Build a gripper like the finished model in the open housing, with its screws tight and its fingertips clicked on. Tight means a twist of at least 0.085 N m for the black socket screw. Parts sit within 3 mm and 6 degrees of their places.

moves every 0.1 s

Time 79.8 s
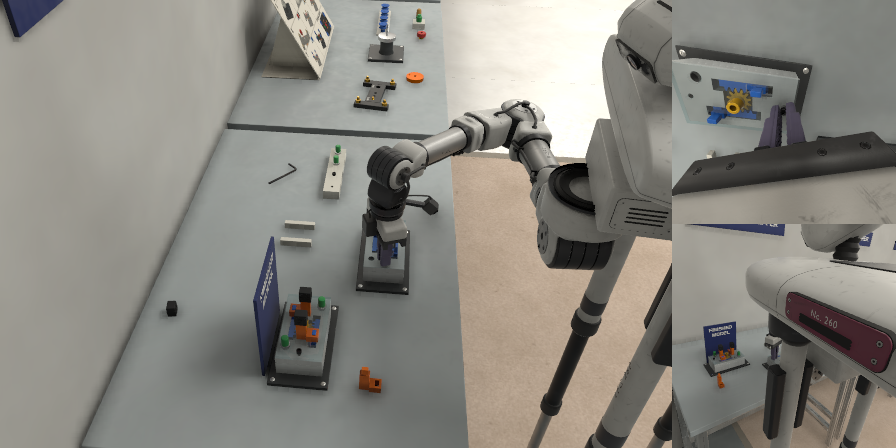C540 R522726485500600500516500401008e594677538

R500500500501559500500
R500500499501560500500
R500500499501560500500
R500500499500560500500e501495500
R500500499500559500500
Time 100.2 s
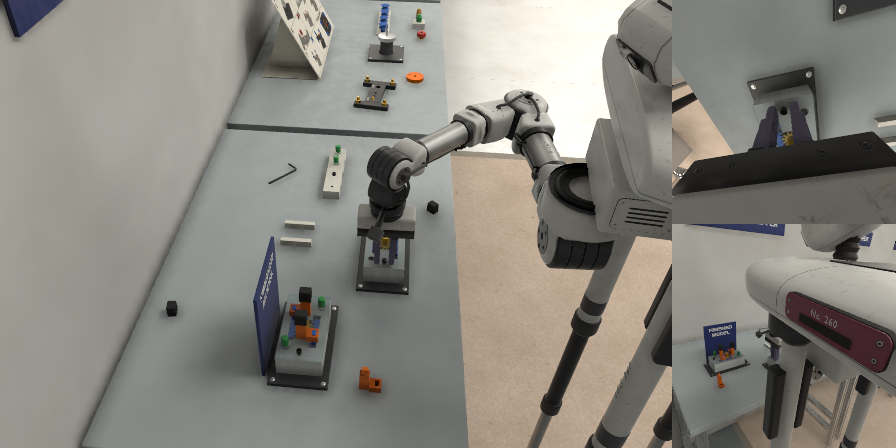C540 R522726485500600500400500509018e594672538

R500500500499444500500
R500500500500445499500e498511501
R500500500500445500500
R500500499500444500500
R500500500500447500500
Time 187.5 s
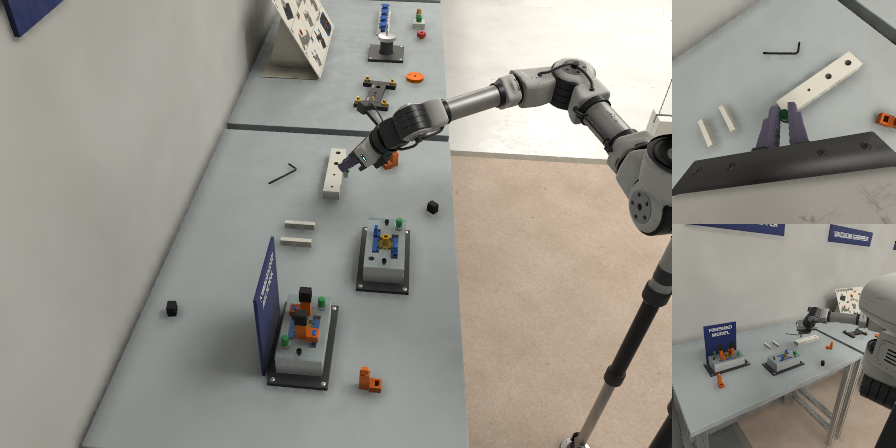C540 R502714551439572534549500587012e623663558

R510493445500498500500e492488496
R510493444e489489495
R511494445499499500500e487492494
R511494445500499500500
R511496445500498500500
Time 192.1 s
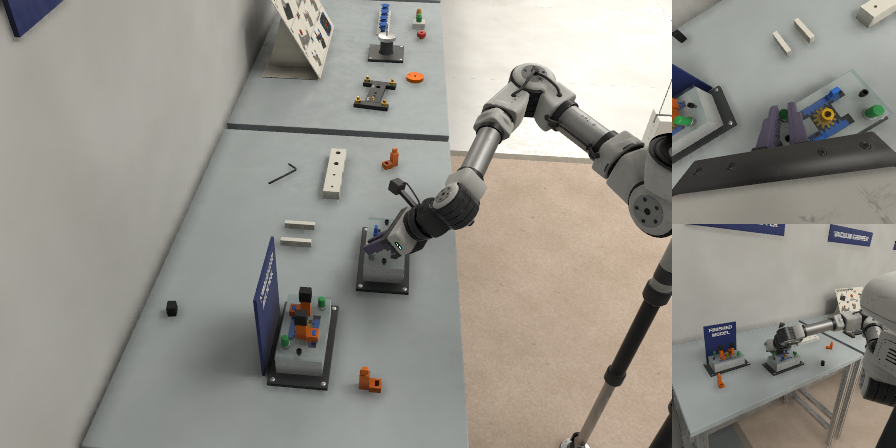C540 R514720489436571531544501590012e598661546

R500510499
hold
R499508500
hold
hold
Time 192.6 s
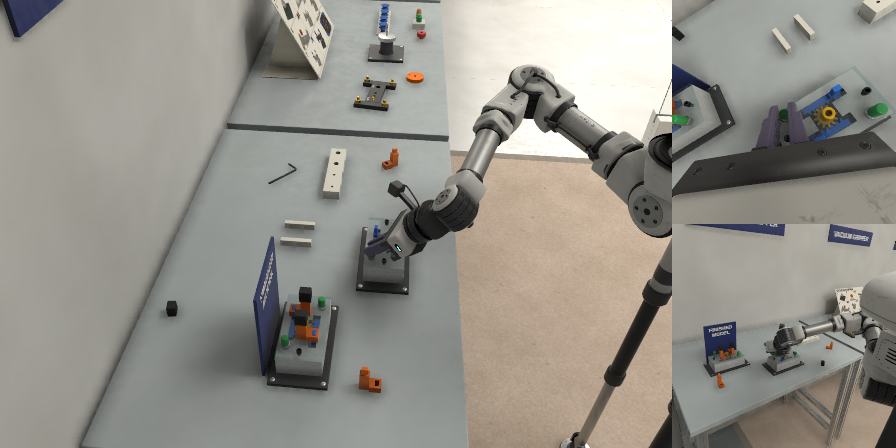C540 R514722489437571530544501590012e598662547

hold
R500502499
R500500499500500499514
R500500499500500499511
hold
hold
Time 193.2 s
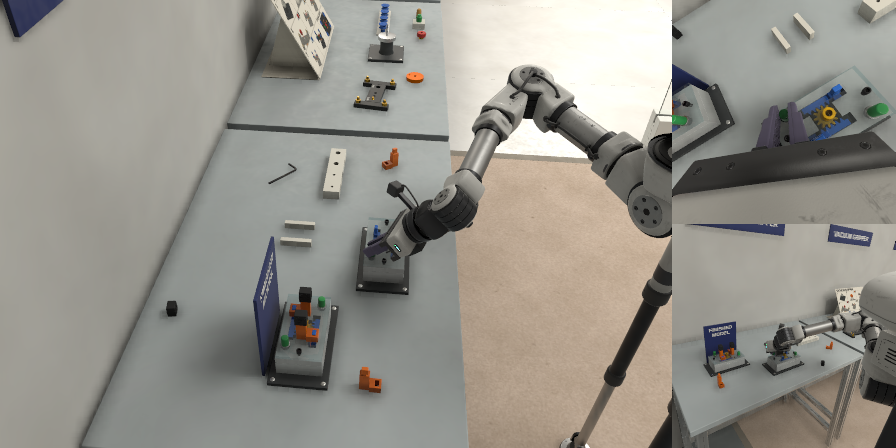C540 R514722489437572530544501590016e598662546

hold
hold
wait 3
R499496500
R499491500
R500483497500499500500
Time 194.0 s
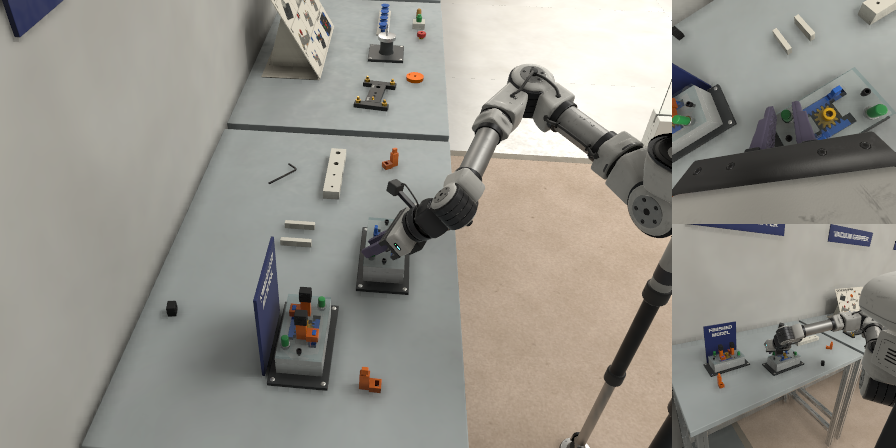C540 R514721489437572530544501590023e598661546

R500479491499498500536e500487497
R499481479500497500500e491487491
R498487467500496499500e481491484
R497496454500494499500e472498478
R496501446500493499500e467500473
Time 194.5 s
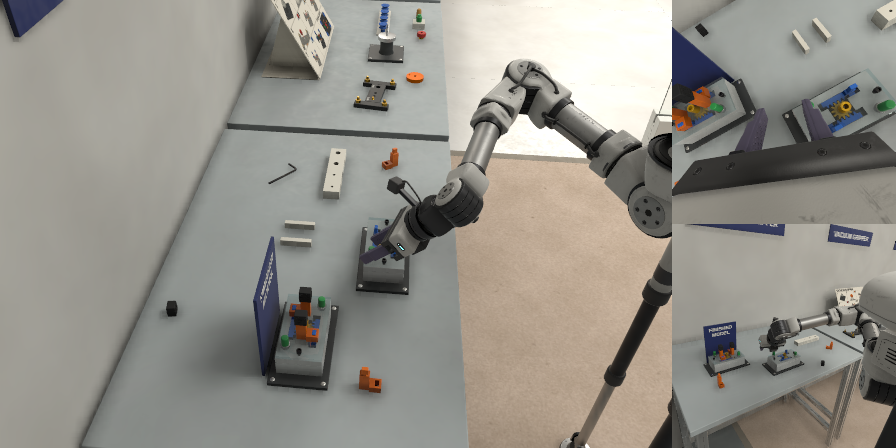C540 R514713479437573527540501592049e592656541

R497505441500492498500e464501467
R497505440500492498500
R497505441500492498500
R497505441499492499500
R498505441499492499500
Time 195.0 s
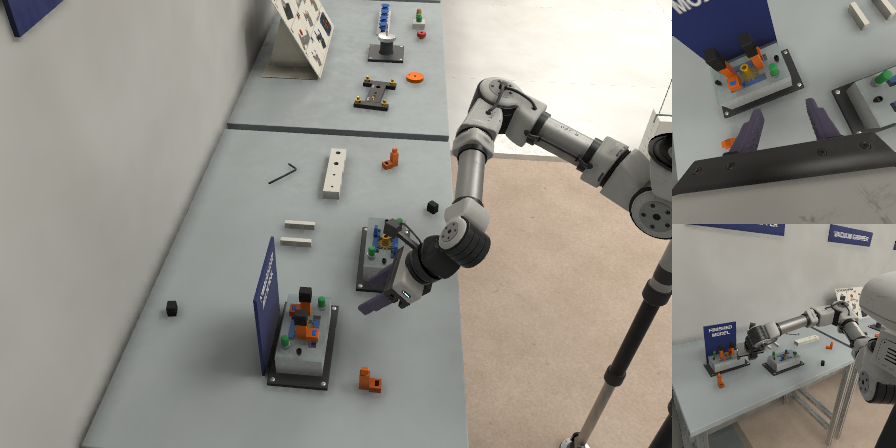C540 R512716447436575517526500597059e574658523

R498505442500492499500
R498506445500492499500
R497507451500493499500
R498510463500494499500
R499512475500496499500
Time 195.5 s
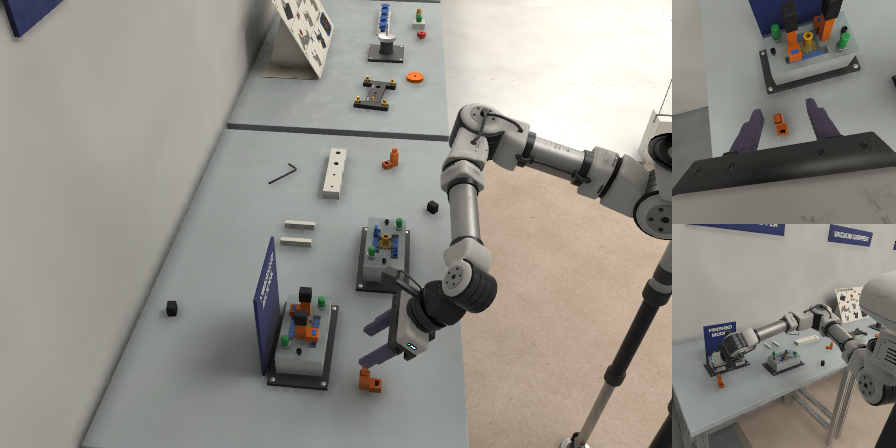C540 R510718423435576510515500599059e563662504

R500512488
R500509496
hold
hold
hold
hold
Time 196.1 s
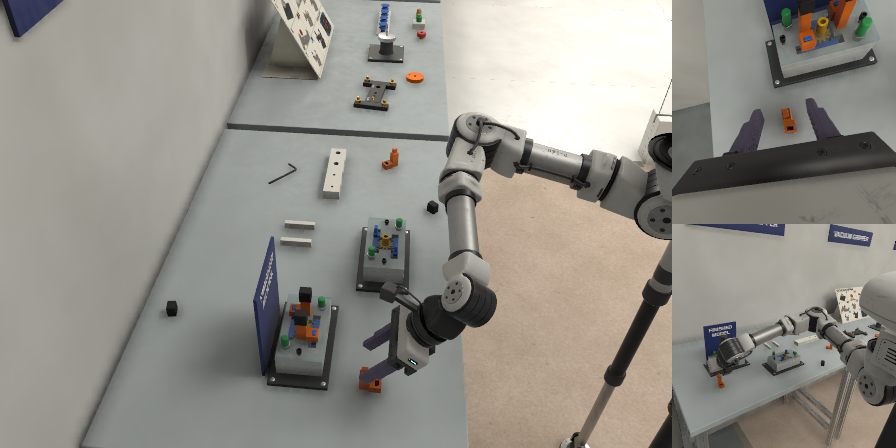C540 R510723418436576508512500599059e562664502

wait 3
R499504500500500500481
R497508500500500500475
R496514500
R496517499
R498517499
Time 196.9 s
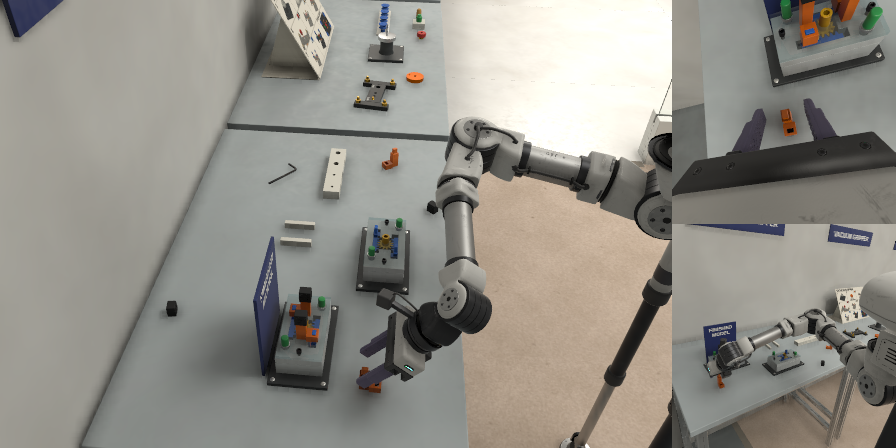C540 R509728418436576508512500599047e561667501

R499515500e499503498
R500511501e499503497
R500506500
R500503500
hold
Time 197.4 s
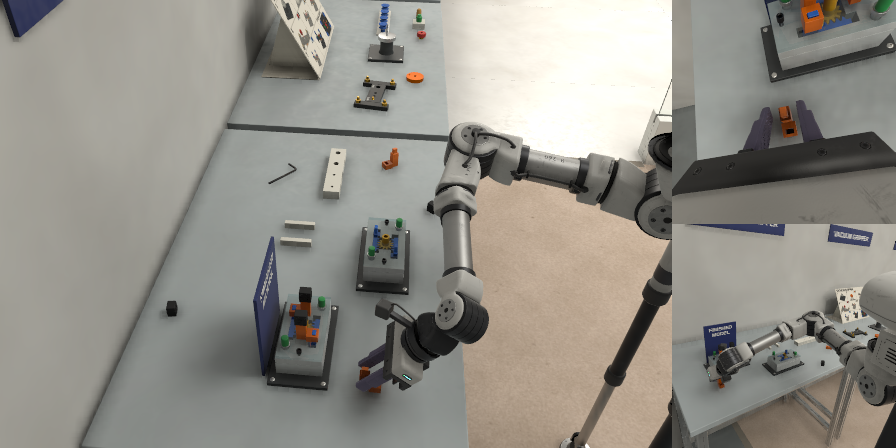C540 R509732418436576508512500599034e561668500

hold
R500500500500500500466
hold
hold
hold
hold
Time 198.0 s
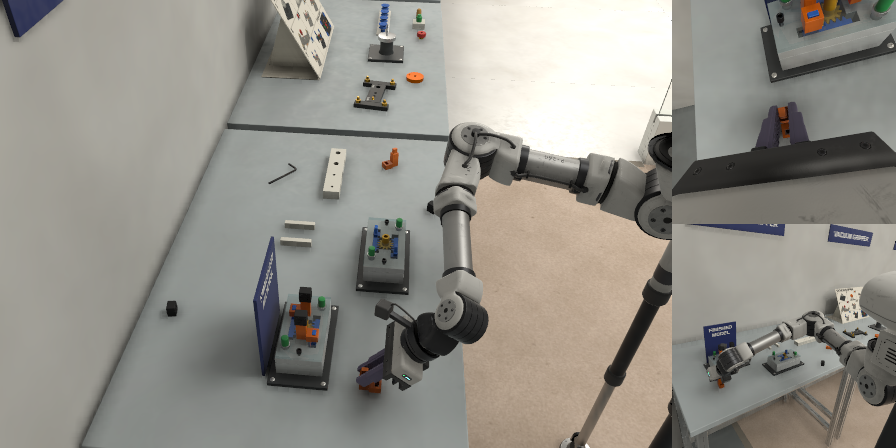C540 R509733418436576508512500599013e561668500

hold
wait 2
R500495500
R500490501
R501482504
R502477508
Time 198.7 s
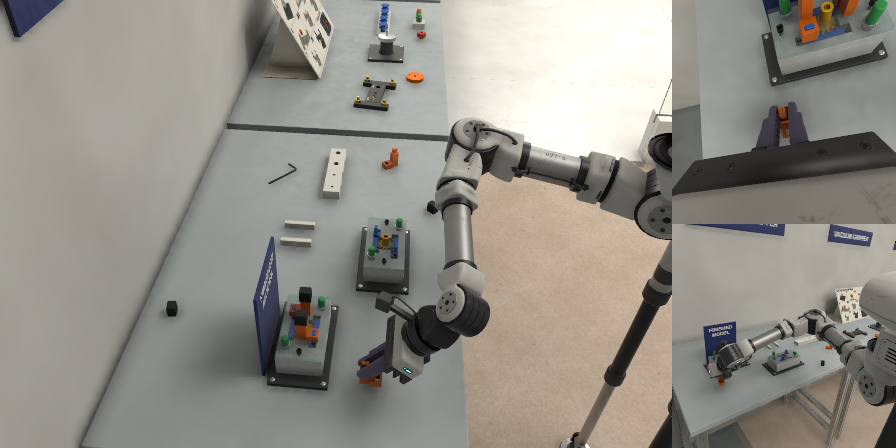C540 R509728419436576508512500599013e561667501

R503475519
R505478531
R506482544
R508485552499500500500
R509488556
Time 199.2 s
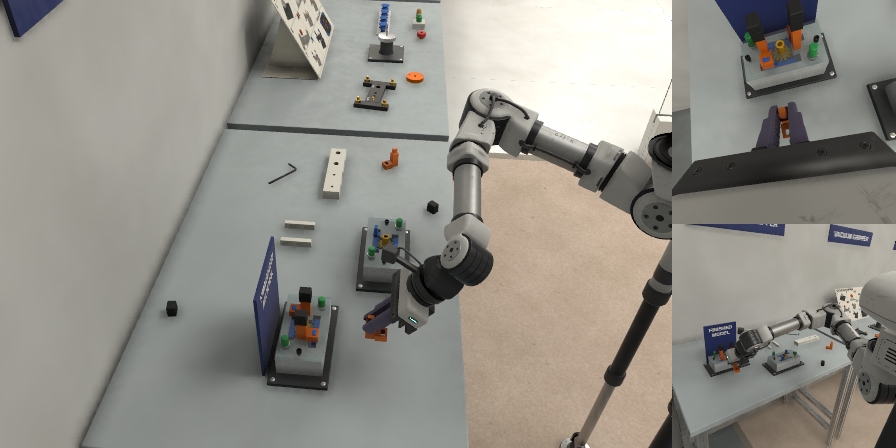C540 R512718438435576507512501599013e570660518

R509488556e538489550
R509488555
R509487556500499500500
R509488556
R508488557
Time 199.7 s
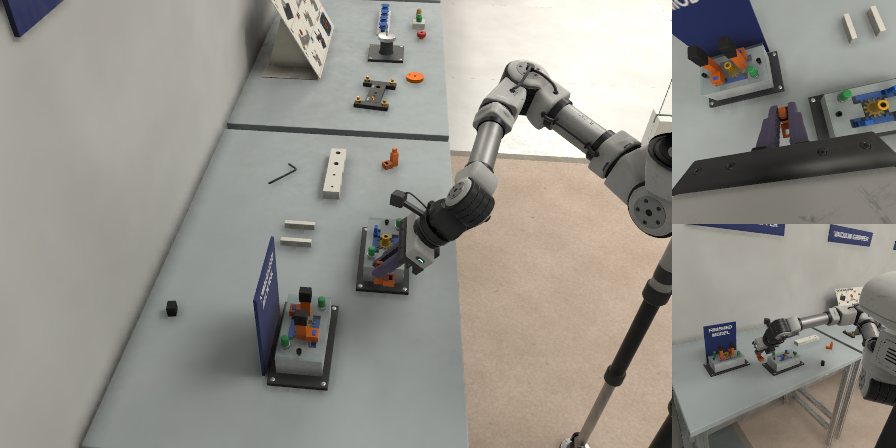C540 R517711466435576506511501599013e592656541

R509488556
R509488555
R508493549499500500500e548499523
R506499541
R504507527
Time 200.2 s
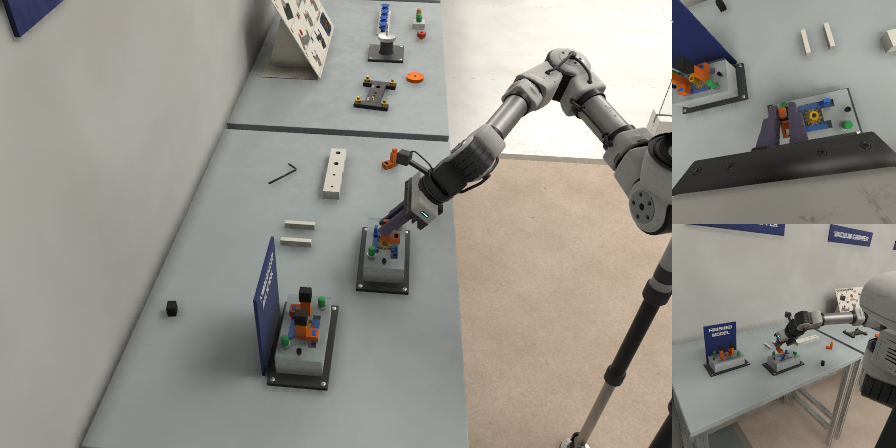C540 R521708489435576506511502599013e617656555

R503513516
R501514507
R500510502
R500505499
hold
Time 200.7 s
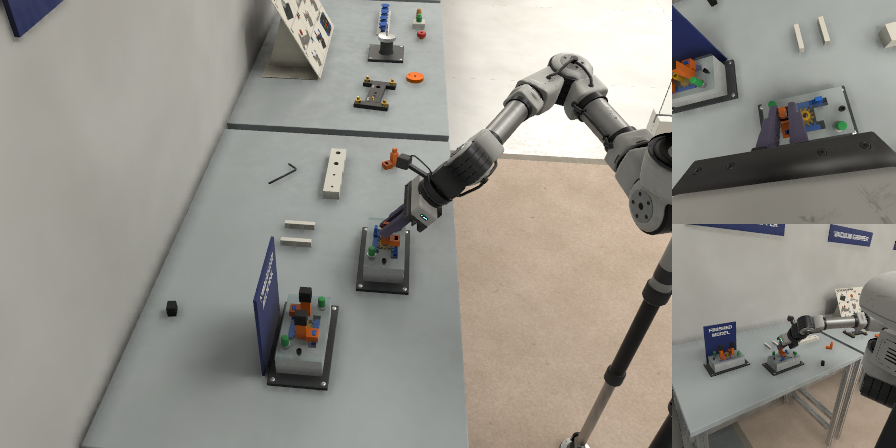C540 R522713493435576506511502599013e620660556

hold
R500500500
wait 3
R500501500500499500500
R500502500
R500503500
R500504500
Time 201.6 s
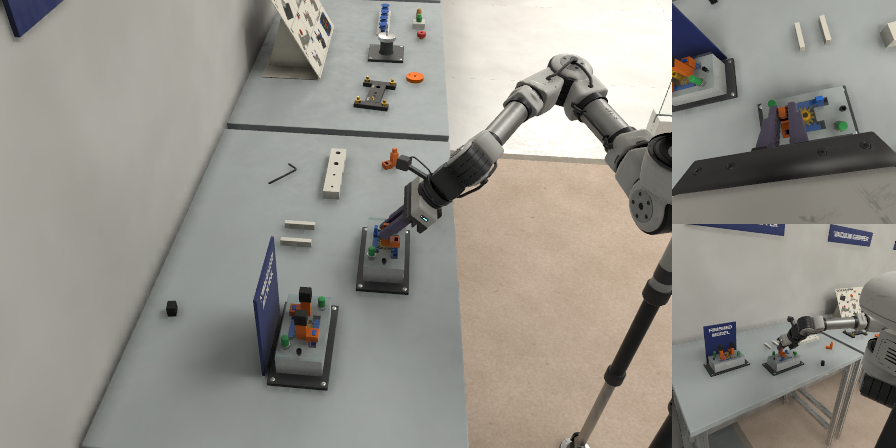C540 R522714493435576505510502600013e620660557

R500505500
R500505500
hold
hold
hold
R500501500
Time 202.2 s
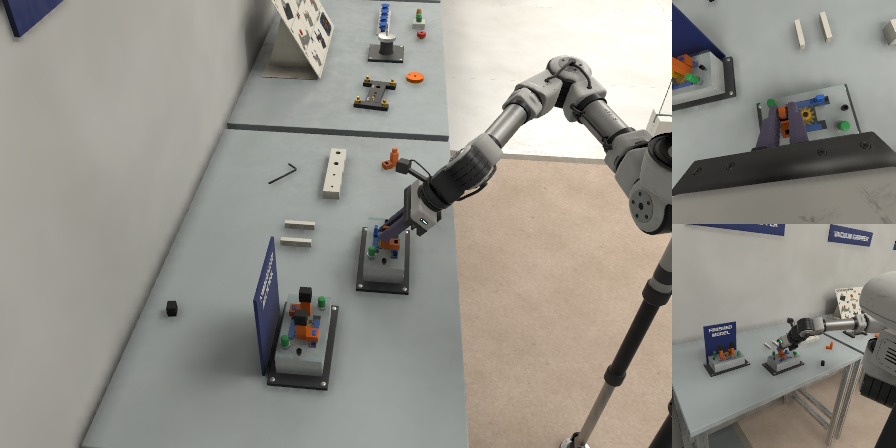C540 R521715493435576505510502600013e620661557

R500503500
R500506500
R500507500
R500506500
R500504500
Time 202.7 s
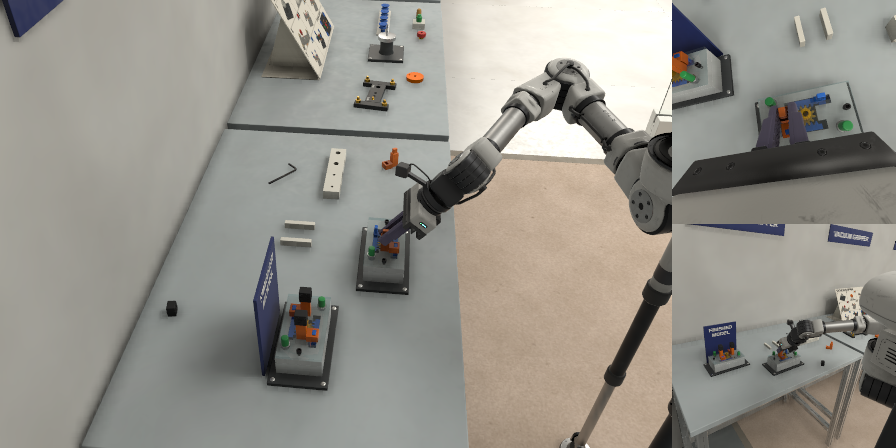C540 R521718493435576505510502600013e620663557

hold
R500502500
hold
hold
R500502500500500500514
R500502500500500500511
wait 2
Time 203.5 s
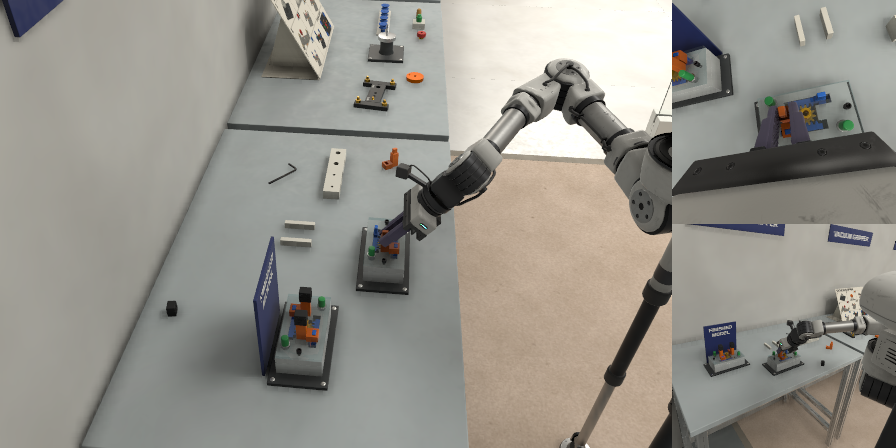C540 R522718493435576505510501600022e619663557

hold
hold
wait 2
R500495500
R500489500
R500481501
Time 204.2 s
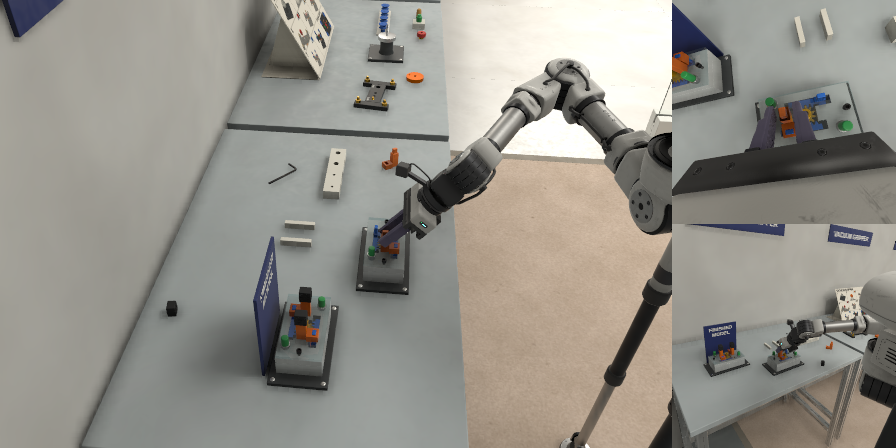C540 R521717493435576505510502600024e620662557

R501476505500500500536
R502475515500498500500
R503480525500496500500
R504489539500494500500e538496507
R505497548500493500500e543504508
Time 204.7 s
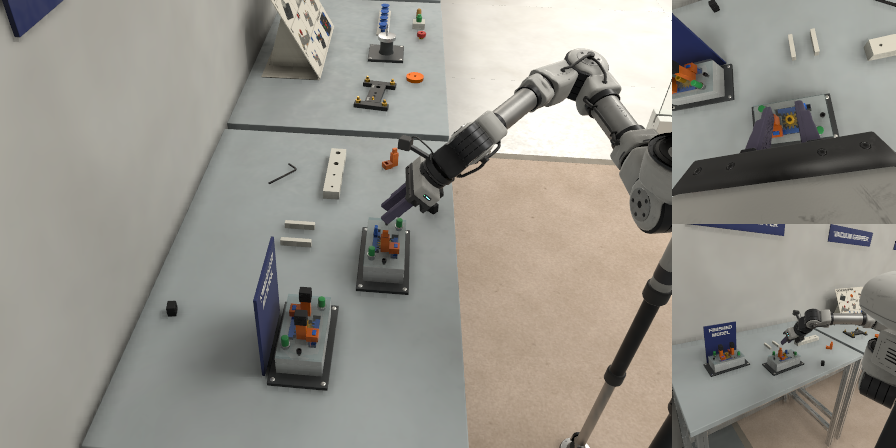C540 R523707502435576502505501600038e631658559

R506502554500492500500e546510508
R506504555500492501500
R506505555500492501500
R506505555500491500500
R506506555500491500500
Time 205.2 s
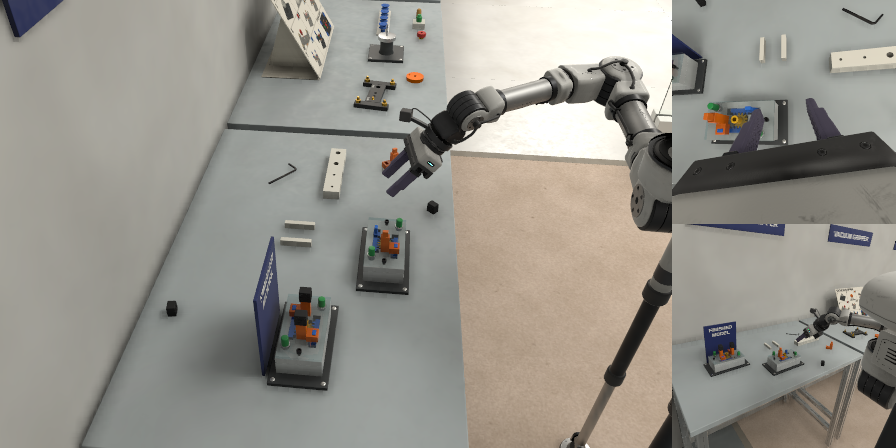C540 R526708527434575494492501600060e650664561

R506507555501492500500
R507508554501492500500
R506508553500492500500
R506508554500492501500
R506509554500491501500
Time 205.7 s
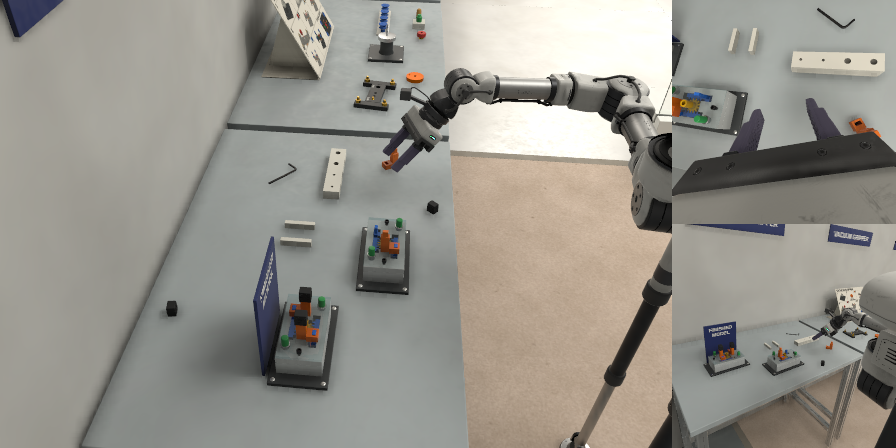C540 R529712558435575484477501597060e657676561

R507510554501491500500
R506510552501492500500
R505511549501493500500
R505513544500493500500
R504515533500495500500
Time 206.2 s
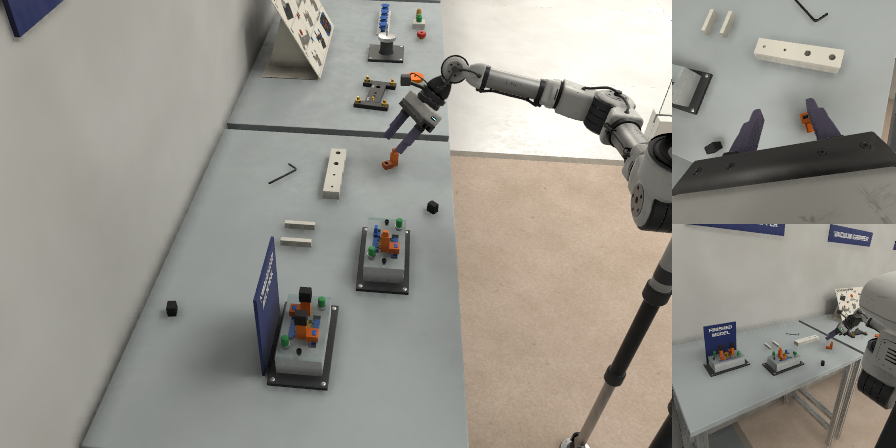C540 R532717583438574475463500593060e651684562

R503515521500497500500
R501512510501499500500
R500508504
R500505500
R500502500
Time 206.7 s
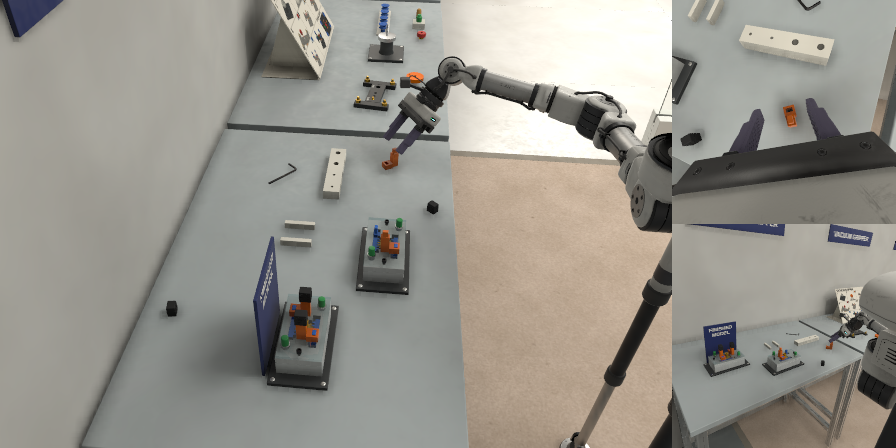C540 R533723589439574474461500592060e648687561

hold
hold
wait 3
R500504501500499500480
R501508501500498500474
R501514502500497500500
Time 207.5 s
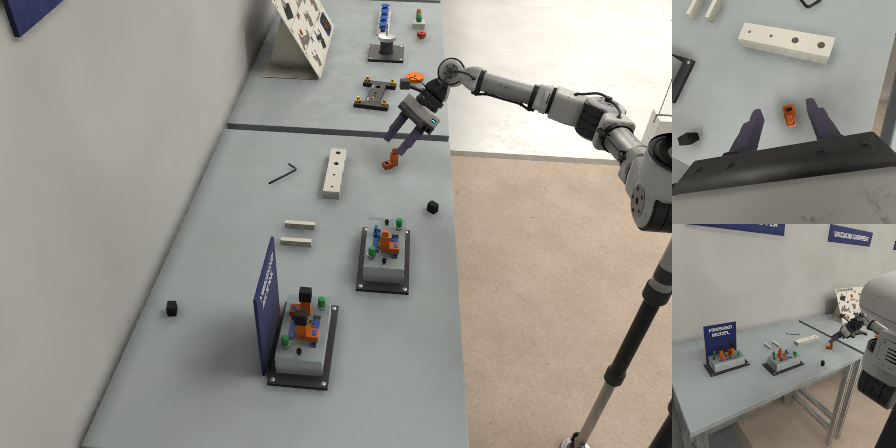C540 R533724589439574473459500591060e647688561

R502517503500496500500
R501517503
R500514501
R500510500
R500507500
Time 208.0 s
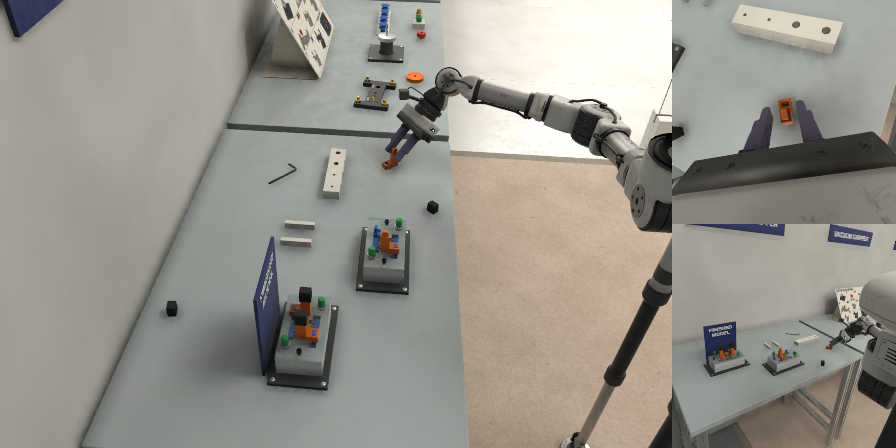C540 R533731590440574471456500590034e646692561

hold
hold
hold
R500500500500500500466
hold
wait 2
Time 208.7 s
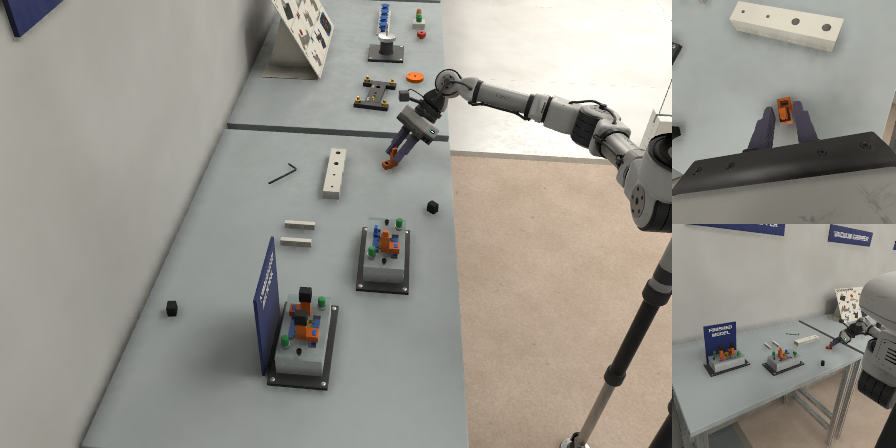C540 R533732590440574471456500590020e646692561

hold
hold
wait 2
R500496500
R500491499
R500483497
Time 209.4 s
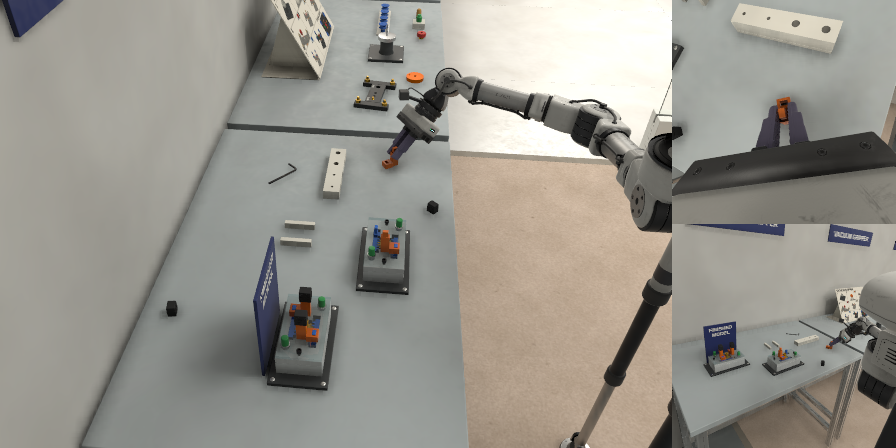C540 R533731590440574471456500590013e646691561

R499478494500501500500
R498477484500503500500
R497479473499505500500
R495484461499508500500
R494488453500509500500
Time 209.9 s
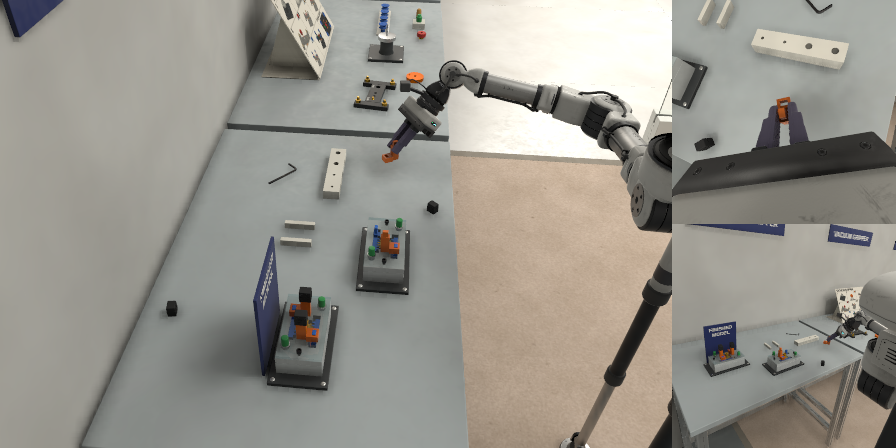C540 R532721582439574474461500592013e652686561

R494490448500510500500
R494490448500510501500
R494491448499510500500
R493491448499510500500
R493490448499510500500
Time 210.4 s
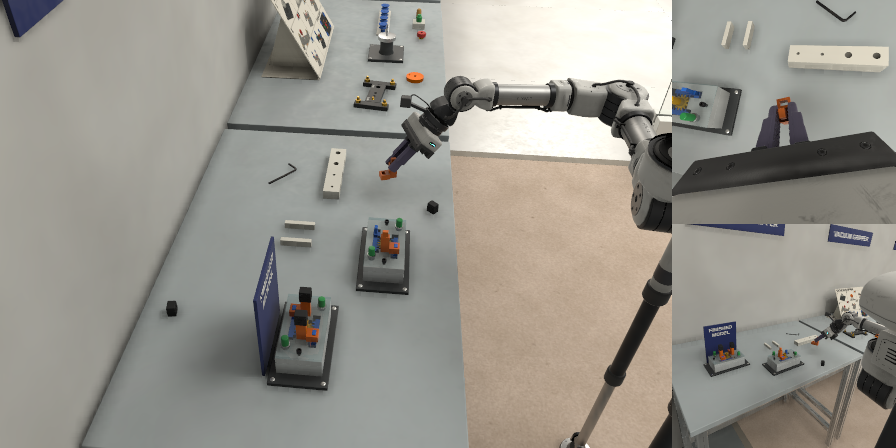C540 R529716553435574486480500598013e657676561

R494490447500510500500
R494490447500510500500e486478500
R494491447499510500500e478481499
R493490447499510500500e473483499
R493491448499510500500
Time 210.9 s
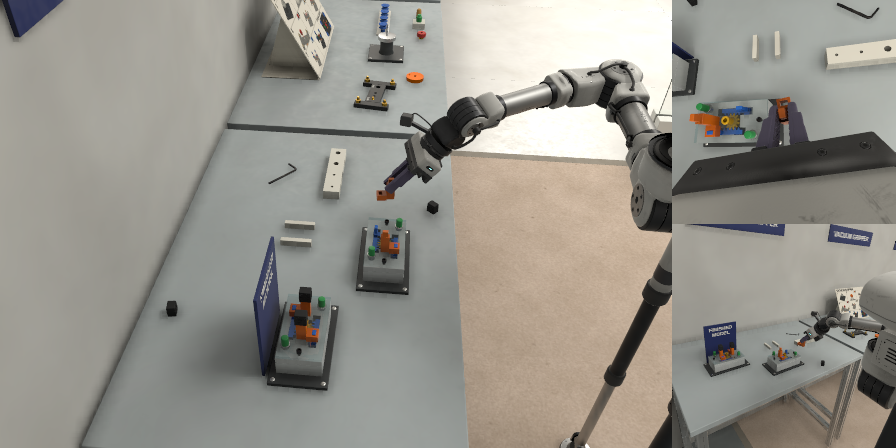C540 R525711527433574497497501600013e649664561

R494493452500509500500
R495497458500508500500
R497502468500506500500
R498506479500504500500
R499508491
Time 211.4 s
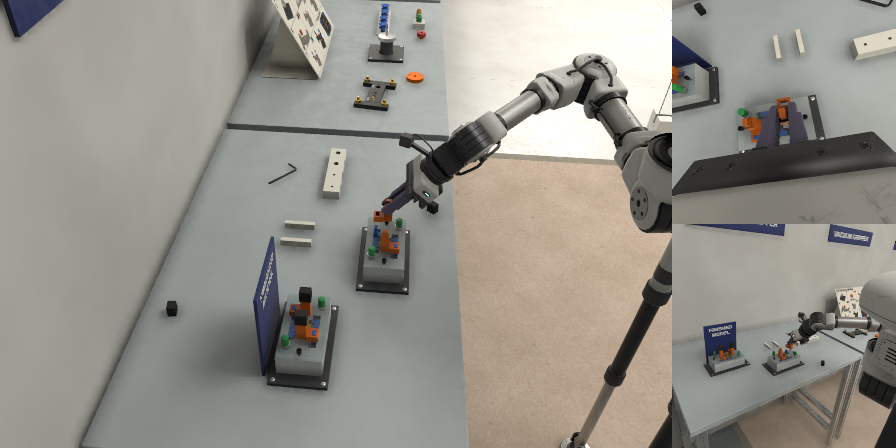C540 R523711508434575505509501600013e633661560

R499507497499501500500
R500505500
hold
hold
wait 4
R500501500
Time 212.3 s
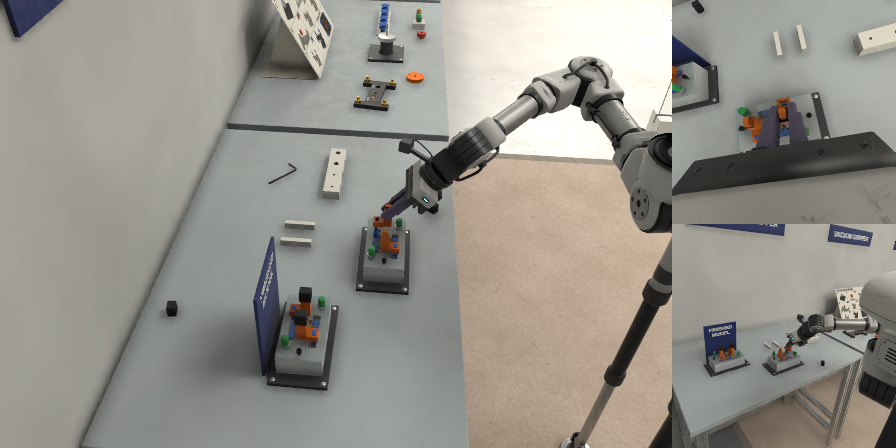C540 R523713507434575505510502599013e632663560

R499503500501501500500
R499504500
R500505500
R500505500
R500504500
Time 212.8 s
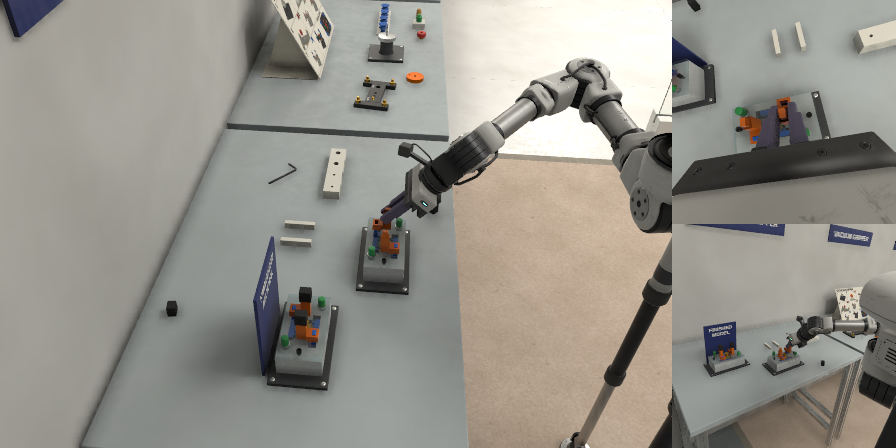C540 R523715507434575507511501599013e632664560

R500503500
hold
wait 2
R500501500
R500502500
R500504500
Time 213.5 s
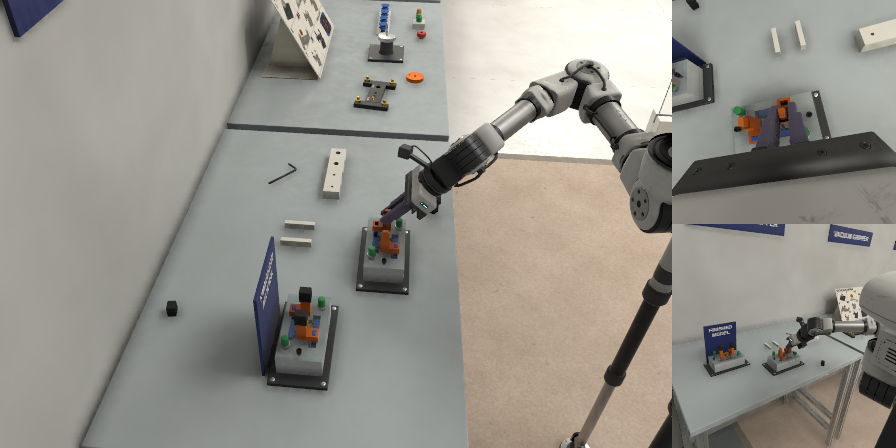C540 R523716507434575507511501599013e631665560

R500506500
R500507500
R500506500
hold
hold
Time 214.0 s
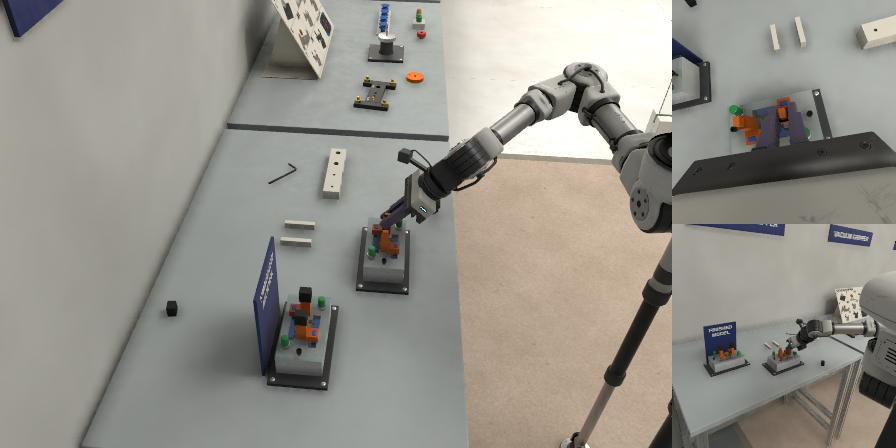C540 R523718507433574507511501599013e631666560

R500501500500500499515
R500501500500500499511
hold
hold
hold
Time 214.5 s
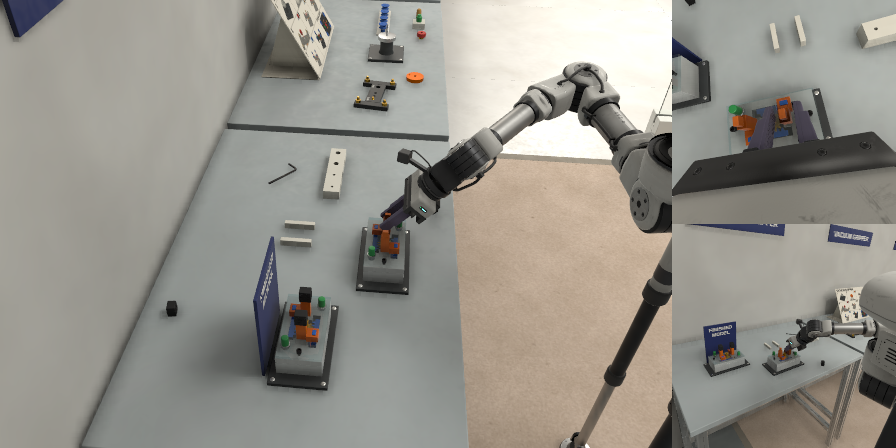C540 R523719507434575507511501599024e631666560

hold
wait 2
R500495500
R500488500
R500478501e503483498
R501470502500501500536
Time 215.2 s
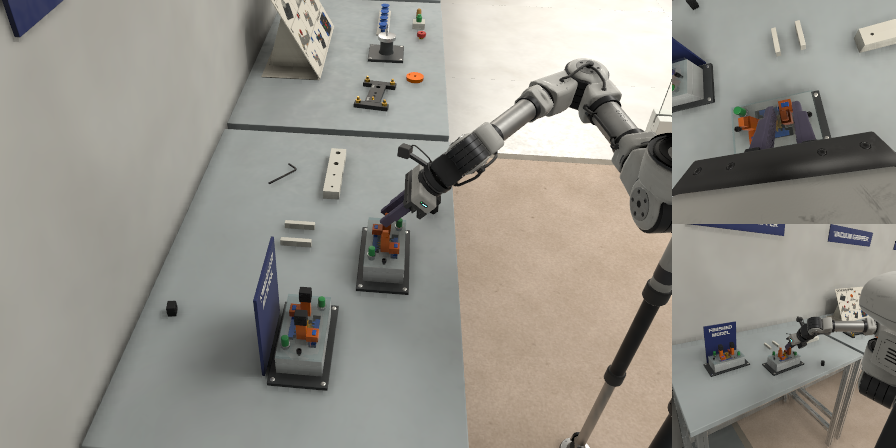C540 R523714507434575507511501599024e632663560

R506470508500504500500
R511476514500508499500
R518488522500513499500
R522497528500517499500
R526506532500520499500
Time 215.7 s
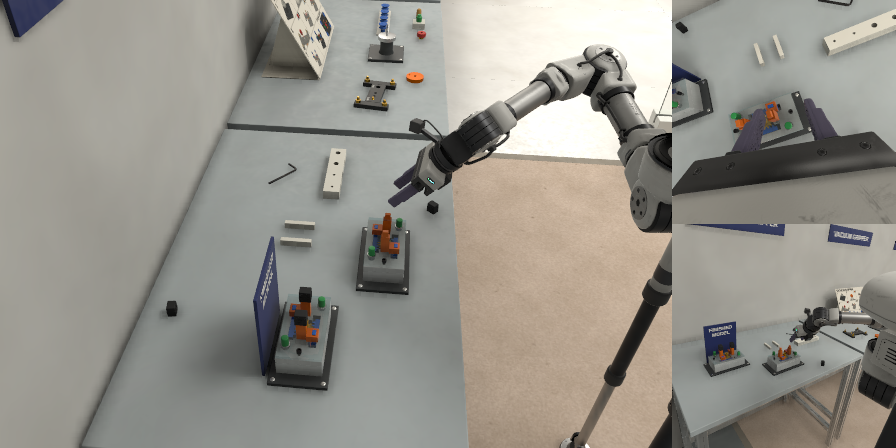C540 R528705514436575516524501597055e639656559

R527509533500520498500
R527513533500520498500
R527516533499520498500e518501501
R528520533499520498500e518502501
R528523532500520498500
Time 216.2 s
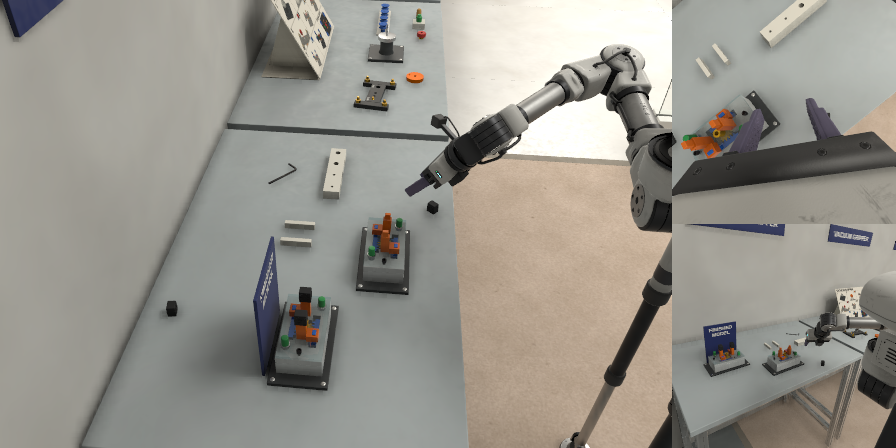C540 R542711530447577535556501583060e648656560

R526526530500519499500
R524527527500517499500
R519526521500513499500
R513523514500509499500
R506517507
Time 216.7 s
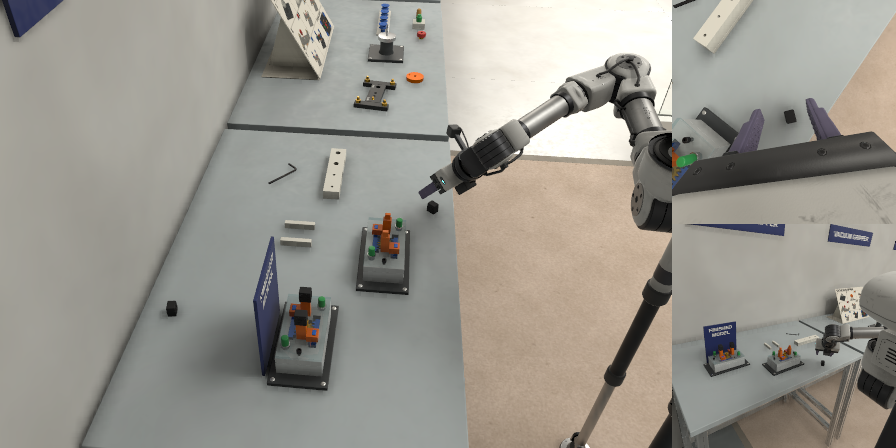C540 R554725544461579548578500563060e653662561

R502510502
R500504500
hold
hold
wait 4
R500504500500499500480
